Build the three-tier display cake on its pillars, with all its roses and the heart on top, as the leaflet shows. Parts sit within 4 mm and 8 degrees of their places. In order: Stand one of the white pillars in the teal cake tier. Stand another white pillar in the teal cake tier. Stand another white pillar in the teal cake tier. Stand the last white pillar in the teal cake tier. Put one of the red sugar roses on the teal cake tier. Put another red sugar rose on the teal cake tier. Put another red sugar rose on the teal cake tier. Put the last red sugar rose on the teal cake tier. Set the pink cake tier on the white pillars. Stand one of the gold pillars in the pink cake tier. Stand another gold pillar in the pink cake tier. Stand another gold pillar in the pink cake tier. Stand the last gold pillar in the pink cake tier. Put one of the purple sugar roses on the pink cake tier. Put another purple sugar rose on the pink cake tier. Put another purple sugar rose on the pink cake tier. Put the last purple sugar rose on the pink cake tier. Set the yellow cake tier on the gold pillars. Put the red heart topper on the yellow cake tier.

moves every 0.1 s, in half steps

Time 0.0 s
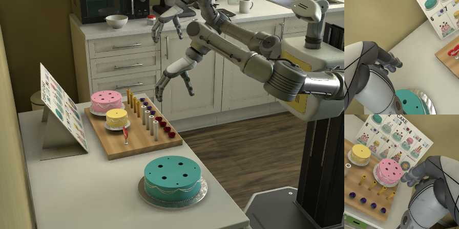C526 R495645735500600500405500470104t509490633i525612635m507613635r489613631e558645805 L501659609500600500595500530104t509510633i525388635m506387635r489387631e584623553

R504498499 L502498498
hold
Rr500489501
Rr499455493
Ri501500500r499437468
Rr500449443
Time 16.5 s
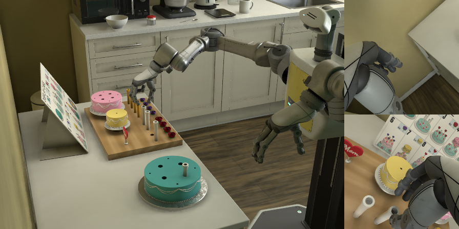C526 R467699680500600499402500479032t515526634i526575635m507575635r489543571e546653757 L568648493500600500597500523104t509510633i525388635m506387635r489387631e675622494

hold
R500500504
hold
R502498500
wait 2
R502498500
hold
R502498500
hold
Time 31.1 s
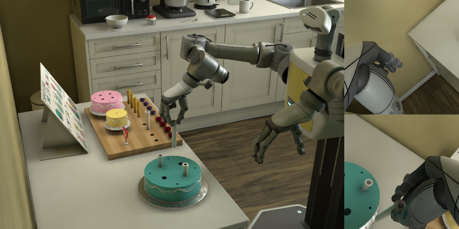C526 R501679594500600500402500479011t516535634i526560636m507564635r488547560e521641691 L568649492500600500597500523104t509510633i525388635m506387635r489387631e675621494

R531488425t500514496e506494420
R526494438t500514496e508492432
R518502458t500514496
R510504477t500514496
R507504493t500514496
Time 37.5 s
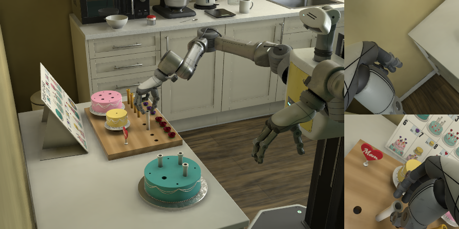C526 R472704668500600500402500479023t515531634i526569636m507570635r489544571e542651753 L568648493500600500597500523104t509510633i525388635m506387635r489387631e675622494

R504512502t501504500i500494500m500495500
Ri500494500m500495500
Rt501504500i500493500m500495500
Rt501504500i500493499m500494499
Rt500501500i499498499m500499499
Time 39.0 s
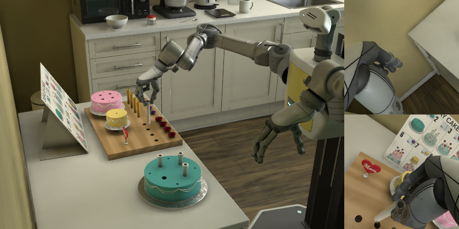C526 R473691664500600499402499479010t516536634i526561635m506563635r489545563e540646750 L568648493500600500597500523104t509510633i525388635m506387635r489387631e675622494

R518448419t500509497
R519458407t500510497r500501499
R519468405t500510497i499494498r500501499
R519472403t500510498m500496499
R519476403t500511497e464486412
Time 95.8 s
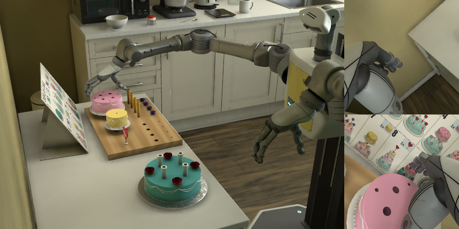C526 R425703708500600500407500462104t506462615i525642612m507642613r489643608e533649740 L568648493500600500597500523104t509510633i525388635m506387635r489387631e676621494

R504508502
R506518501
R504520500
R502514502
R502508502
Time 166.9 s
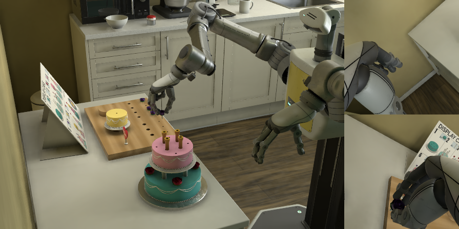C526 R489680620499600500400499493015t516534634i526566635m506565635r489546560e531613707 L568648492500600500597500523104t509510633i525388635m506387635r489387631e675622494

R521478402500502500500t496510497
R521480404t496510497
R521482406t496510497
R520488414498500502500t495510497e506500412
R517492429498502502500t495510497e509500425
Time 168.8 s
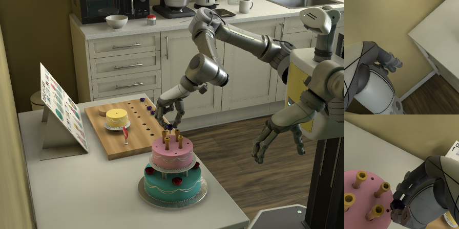C526 R496676583499600500400499495015t516534634i526565635m506565635r489546560e532612674 L568648492500600500597500523104t509510633i525388635m506387635r489387631e675622494

R500504504t495511497
R496514504500502500500t495511496
R496520504500502498500t495511496
R500522502t495511497
R502522502t495511497
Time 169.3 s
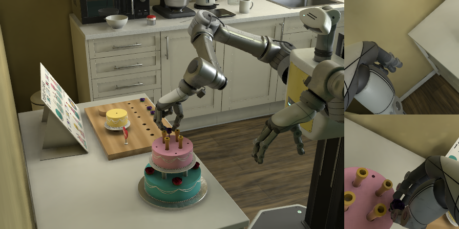C526 R495681584500600500400500496015t516534634i526565635m506565635r489546560e530614674 L568648492500600500597500523104t509510633i525388635m506387635r489387631e675622494

R502522504t495511497
R502516504t495511497
Rt495511497
Rt495511497
Rt495511497
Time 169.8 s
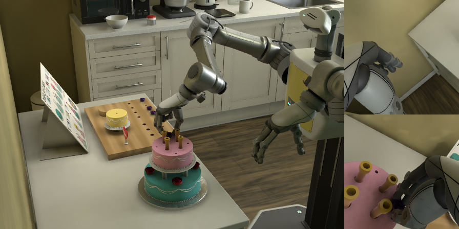C526 R496684584500600500400500496015t516534634i526565635m506565635r489546560e530616674 L568648492500600500597500523104t509510633i525388635m506387635r489387631e675622494

Rt495511497
R500498504t497505498i500497499m500498499
R500500504t500500499i500499500m500499500
R502502502t500499500i500501500m500501500
hold
Rt500500501i500501500m500502500
Rt500499500i500502500
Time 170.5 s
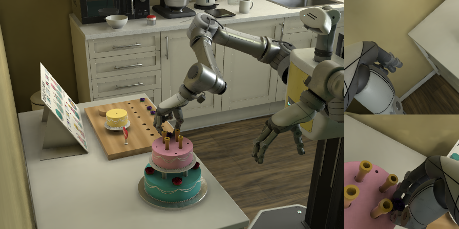C526 R495685584500600500400500496019t515531634i526567635m506567635r489546560e529617674 L568648492500600500597500523104t509510633i525388635m506387635r489387631e675622494

Rt499496500i500506500m500506500r500500501
Rt499492499i500509500m500509500r500498505
R502488504t499494500r500499506
R502472504t500498500r500499506
R501460514r500499506e507478509
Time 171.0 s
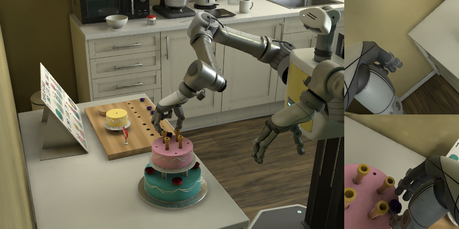C526 R495681584500600500400500496035t514525634i526576635m507576635r489545567e530615674 L568648492500600500597500523104t509510633i525388635m506387635r489387631e675622494

R497458532500498500500e505474527
R491470557500496500500r500499503e499484554
R486490585500496500500e494494580
R482508603500496500500e493504594
R482516607500496500500e497510598
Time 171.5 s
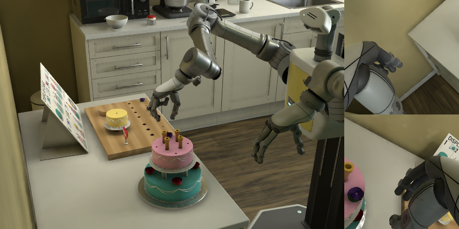C526 R492677601500600500400500493034t514525634i526576635m507576635r489543571e530611692 L568648493500600500597500523104t509510633i525388635m506387635r489387631e675621494

R484522605e501514595
R484524601500498500500e505516591
R482526601500496500500e509520591
R482526603e514522590
R482528605500496500500e520520588
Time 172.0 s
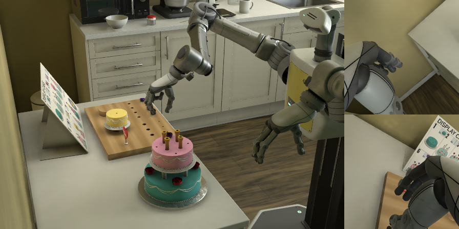C526 R487684629499600500400499490034t514525634i526576635m506576635r489543571e532616719 L568648492499600500597500523104t509510633i525388635m506387635r489387631e675622494

R484528603
R484526601500496498500
R482526601500496498500
R482528603500496500500
R482528603500496500500e540518570
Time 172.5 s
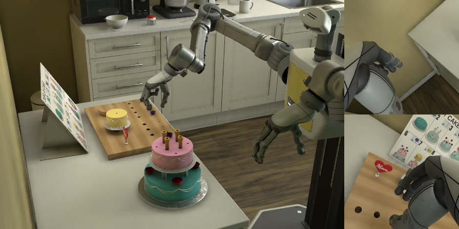C526 R481693659500600500401500486034t514525634i526576635m506576635r489543571e541622742 L568648493500600500597500523104t509510633i525388635m506387635r489387631e675622494

R482526601e542514564
R484526601500498500500e542518560
R484528603500496500500e545520559
R482528603e543518552
R482528601500498502500e542514544
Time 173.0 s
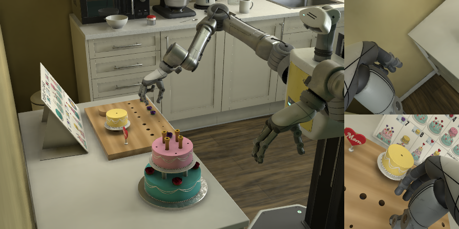C526 R477700684500600500401500483034t514525634i526576635m506576635r489543571e553627759 L568648493500600500597500523104t509510633i525388635m506387635r489387631e675622494

R483530599e539512538
R483534599500498500500
R485536597500496500500
R485540589
R489540575500498500500
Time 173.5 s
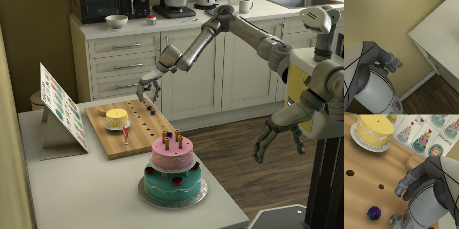C526 R472710710500600499402500480034t514525634i526576635m506576635r489543571e563630769 L568648493500600500597500523104t509510633i525388635m506387635r489387631e675622494

R493536552500498500500
R495530528502498502500
R499520512502498502500
hold
R502498500500500500500
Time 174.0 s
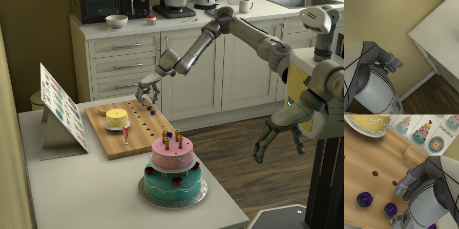C526 R471717718499600500402499479034t514525634i526576635m506576635r489543571e564633770 L568648493500600500597500523104t509510633i525388635m506387635r489387631e675622494

hold
R502498500
hold
hold
R502498498
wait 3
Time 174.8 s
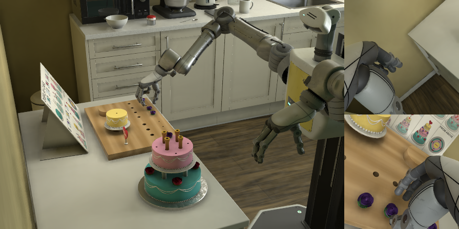C526 R471717717499600500402499479034t514525634i526576635m506576635r489543571e564633770 L568648493500600500597500523104t509510633i525388635m506387635r489387631e675622494

R502512500t500503500i499497500m500497500
R504526500t501505500i499496500m500496500
R504528502i500496500m500496500
R502522502t501504500i500496500m500496500
R502510500t501503500i500496500m500496500
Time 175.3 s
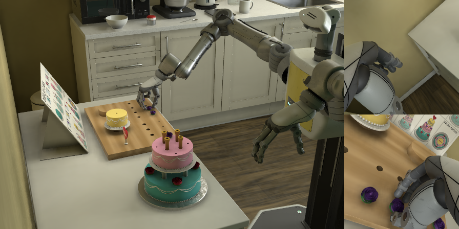C526 R471722717499600500402499479025t515530634i526572635m506571635r489543571e563636770 L568648493500600500597500523104t509510633i525388635m506387635r489387631e675622494

Rt500499500i500496500m500496500
Ri500496500m500496500
Ri500496500m500495500
Ri500495500m500495500
Rt500502500i500499500m501500500
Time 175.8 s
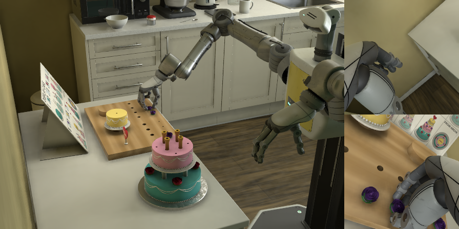C526 R471723717499600500402499479021t515528634i526566636m507565636r489543571e563636770 L568648493500600500597500523104t509510633i525388635m506387635r489387631e675622494

Rt501508499i499499499m500499499r500500499
R502498500t501512497i499497498m500497497r500500497
R502484500t501513496i499494498m499494497e498488496
R502470500t501511497r500500497
R502460500t500507499i499495499m500495499r500500497
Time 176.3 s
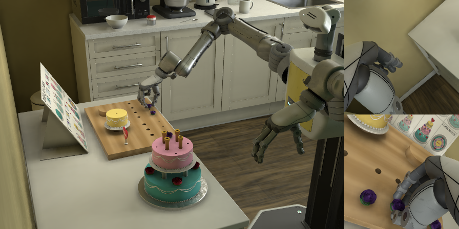C526 R471720717499600500402499478017t516533633i526566635m506565634r489543568e563634770 L568648493500600500597500523104t509510633i525388635m506387635r489387631e675622494

R502454498t500506499m500496499r500500497
R503440488t500507499r500500497
R506426474500498498500t500507498m500497499r500501497
R511422453500496498500t500508498i500495499m500496499r500501497
R515426431500496500500t500508498r500501497
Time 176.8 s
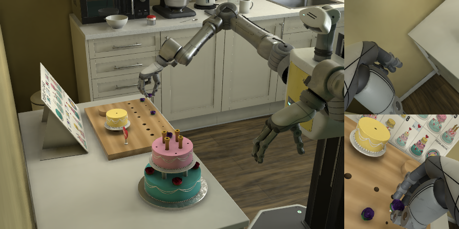C526 R472703711500600500403500477016t516532634i525565635m507564635r489544563e566628769 L568648493500600500597500523104t509510633i525388635m506387635r489387631e675622494

R518436415t500508498r500501498e478474476
R519448409500498500500t500510497m500496498r500501499e469472467
R519456405500496500500t500511497i499495498m500495498r500502499
R519462401t500512497i499494498
R522468400t500511497
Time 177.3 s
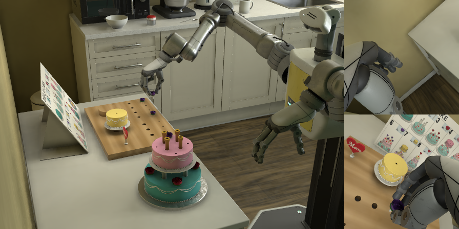C526 R477689684499600500403499475015t516533634i526565635m507564635r489547560e558622761 L568648493500600500597500523104t509510633i525388635m506387635r489387631e675622494

R522472400500498500500t500511497
R522474400498496500500t500511497e453480441
R520472399498496500500t500511497
R522472400500496500500t500511497
R522474400500496500500t500511497
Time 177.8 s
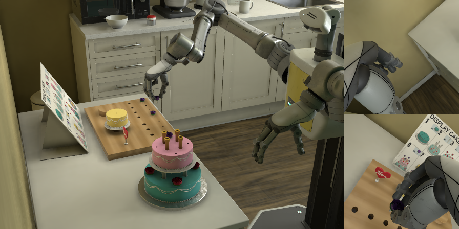C526 R483682655500600500404500472015t516533634i526564635m507564635r489547560e546617746 L568648493500600500597500523104t509510633i525388635m506387635r489387631e675622494

R519474401t500511497e461478426
R519472401498496500500t500511497e465476420
R522472400t500511497e468478419
R521472402t499509497i499495498e470480415
R521472402500496500500t499508498m500496498e474482411
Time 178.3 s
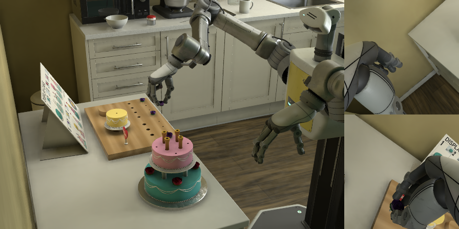C526 R487675630500600500405500470015t516533634i526564635m507564635r489547560e537611724 L568648492500600500597500523104t509510633i525388635m506387635r489387631e675622494

R521474402t499509498e478484412
R521474402498496502500t499508498i499496499m500497499e483484408
R519472401t499508498i499497499
R519472401t499509498i499496499
R522472400500496500500t499508498i499496499
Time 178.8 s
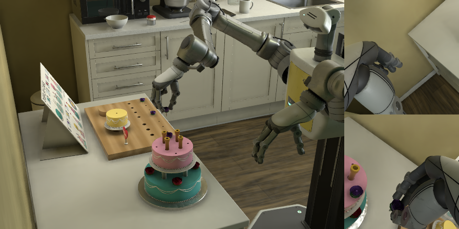C526 R492668602500600500405500467015t516533634i526564635m507564635r489547560e533606700 L568648492500600500597500523104t509510633i525388635m506387635r489387631e675621494

R522476400t499508498e504492400
R521476402t499508498e510492400
R521482402498498502500t499508498e510500400
R522488400498496502500t499510497i499495498m499496498e512508399
R521504402t499511497i499494498m499495498e514518399
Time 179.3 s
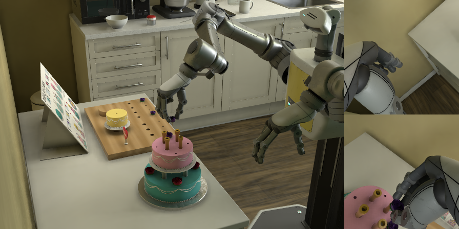C526 R499664571500600500407500464015t516533634i526565635m507564635r489547560e535605673 L568648492500600500597500523104t509510633i525388635m506387635r489387631e675622494

R519518405498496502500t499512497e513528403
R515538427498496502500t499511497e507534424
R510550455t499511497
R506544480498498502500t499511497
R502532496t499509498i499495499
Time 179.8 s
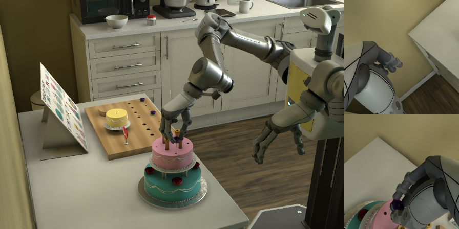C526 R501674556500600500407500462015t516533634i526565635m506563635r489547560e537612656 L568648492500600500597500523104t509510633i525388635m506387635r489387631e675622494

R502516502t498507498i499496499m500497499
R502504502t498507498
Rt498507498
Rt498508498
Rt498508498
Rt498508498
R502498504t498508498
